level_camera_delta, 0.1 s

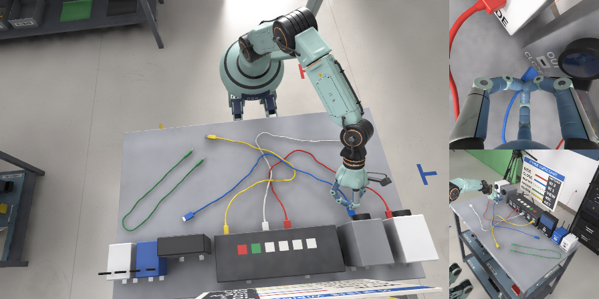R 340 912 175, 5 74 -67, -89 -28 -37, 1, tips 0 -9 133, 5 3 131, -8 6 133. Base. Camera 948, -6 92 39, 100 7 0

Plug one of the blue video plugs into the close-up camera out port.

R499500494500500500499t500507496i495497497m508493493 B500500500
